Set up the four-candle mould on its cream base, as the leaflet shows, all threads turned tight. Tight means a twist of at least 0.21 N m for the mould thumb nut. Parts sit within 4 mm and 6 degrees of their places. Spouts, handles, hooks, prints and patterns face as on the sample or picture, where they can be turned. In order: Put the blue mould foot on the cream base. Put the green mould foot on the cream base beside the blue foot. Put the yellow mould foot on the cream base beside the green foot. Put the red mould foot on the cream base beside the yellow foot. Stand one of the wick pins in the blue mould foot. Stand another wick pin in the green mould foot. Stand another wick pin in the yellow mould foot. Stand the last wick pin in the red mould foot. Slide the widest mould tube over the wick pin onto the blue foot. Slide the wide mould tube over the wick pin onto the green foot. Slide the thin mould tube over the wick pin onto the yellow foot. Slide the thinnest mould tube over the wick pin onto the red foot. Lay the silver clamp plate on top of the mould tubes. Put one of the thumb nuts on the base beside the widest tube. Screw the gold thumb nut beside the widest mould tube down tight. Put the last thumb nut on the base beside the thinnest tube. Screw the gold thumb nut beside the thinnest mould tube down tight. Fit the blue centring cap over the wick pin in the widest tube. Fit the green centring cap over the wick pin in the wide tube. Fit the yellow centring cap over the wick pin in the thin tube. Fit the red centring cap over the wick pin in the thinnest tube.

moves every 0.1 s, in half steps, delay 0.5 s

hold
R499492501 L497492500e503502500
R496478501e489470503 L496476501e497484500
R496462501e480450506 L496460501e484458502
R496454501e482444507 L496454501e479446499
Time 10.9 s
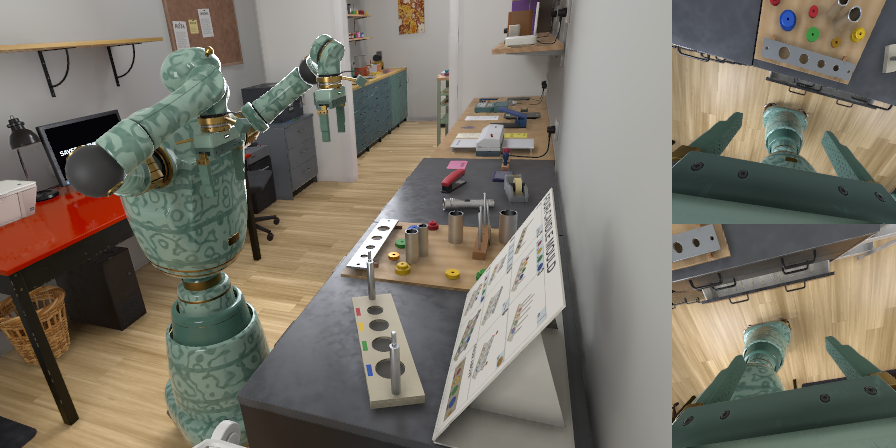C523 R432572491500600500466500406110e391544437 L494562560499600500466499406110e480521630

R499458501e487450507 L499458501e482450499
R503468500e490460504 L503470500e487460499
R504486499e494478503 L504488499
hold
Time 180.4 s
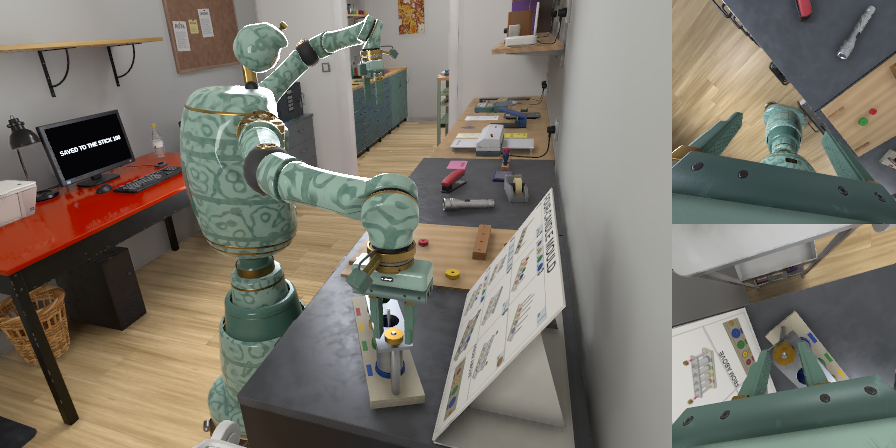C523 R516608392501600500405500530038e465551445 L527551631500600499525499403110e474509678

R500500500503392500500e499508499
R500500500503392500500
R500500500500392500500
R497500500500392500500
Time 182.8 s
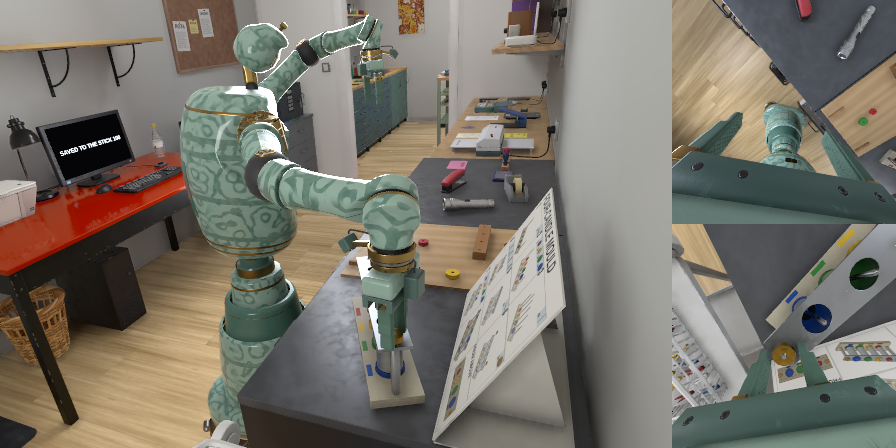C523 R516609392500600500549500587038e465554445 L527551631500600499525499403110e474509678

hold
R499498501500546500500
R499498501500592500500
R499498501497606500500
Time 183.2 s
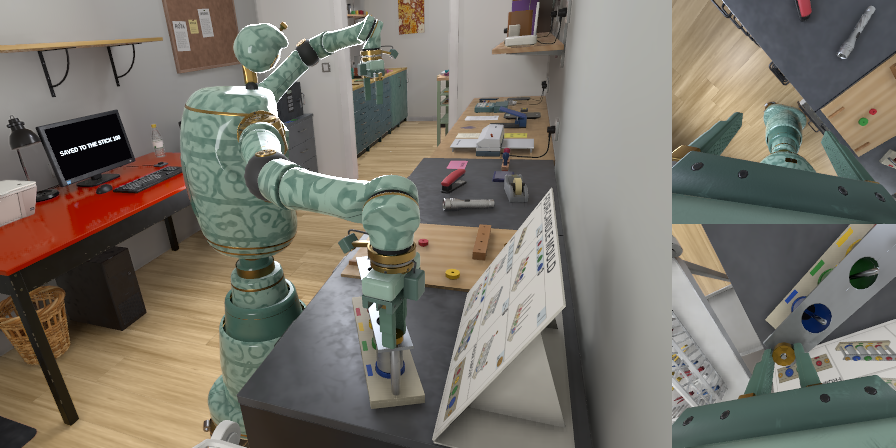C523 R516609392500600500550500587028e465554445 L527551631500600499525499403110e474509678

R499498501497608500500
R499498501499608501500
R500498500499608501500
R500498500497608500500
R500498500497608500500
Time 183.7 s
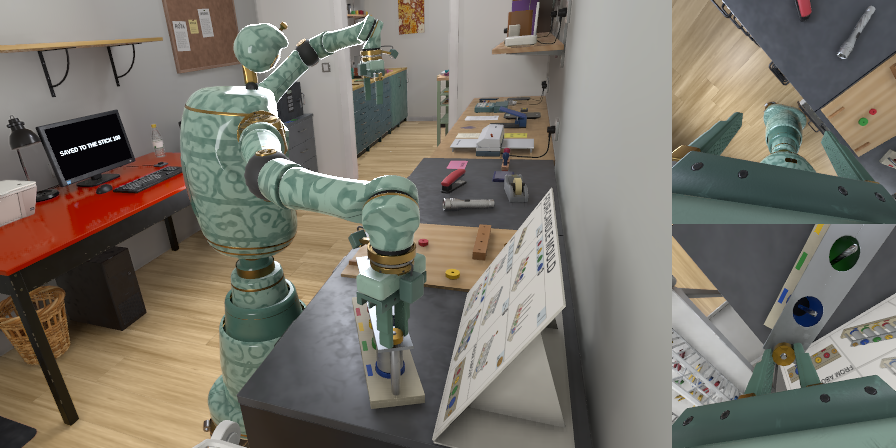C523 R516609392500600500576499565028e466554445 L527551631500600499525499403110e474509678

R500498500499610499500
R500498500499610499500e499502499
R500498500497608500500
R500498500497608500500
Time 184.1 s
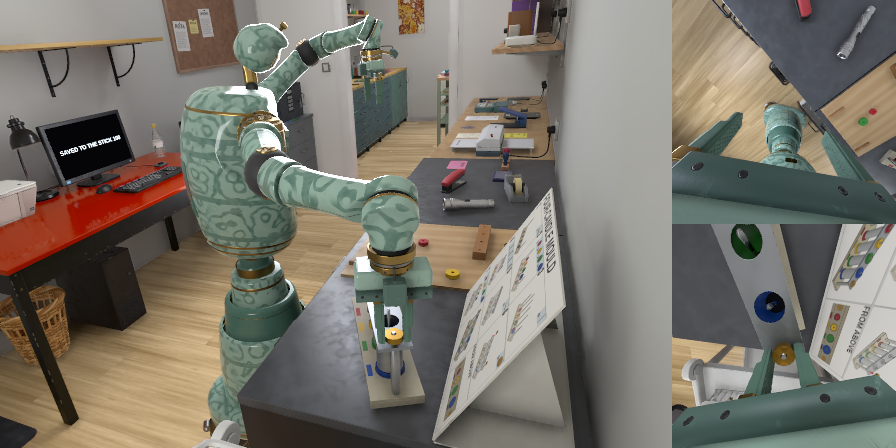C523 R516609392500600500599500490028e466553445 L527551631500600499525499403110e474509678

R500498500497608500500
R500498500497608500500
R500498500496608499500
R500498500496610499500
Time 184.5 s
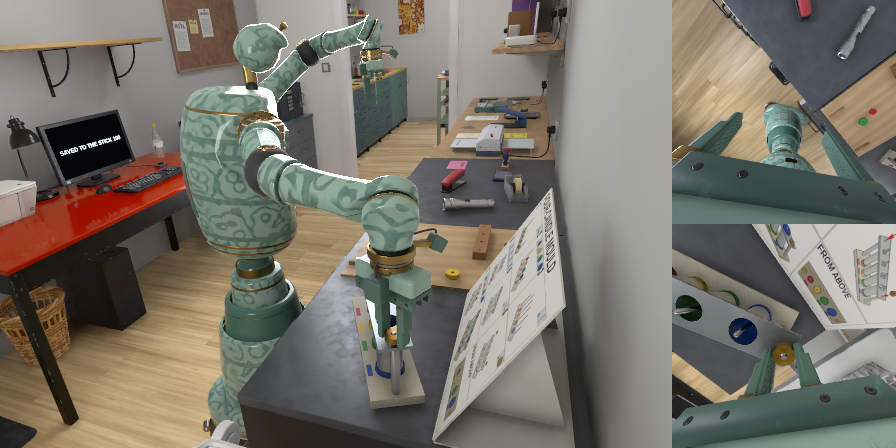C523 R516609392500600500560500420028e466552445 L527551631500600499525499403110e474509678

R500498500497608500500e499502499
R500498500497608500500
R501498499497608500500
R500498497497608500500
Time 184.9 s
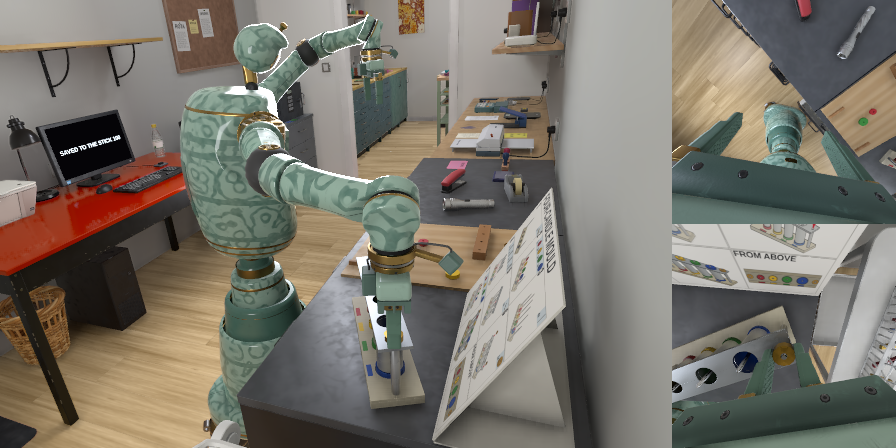C523 R516609392499600501483501402028e466552445 L527551631500600499525499403110e474509678

R499498499497608500500
R499498499497610500500
R499498499497610500500
R499498499497608500500
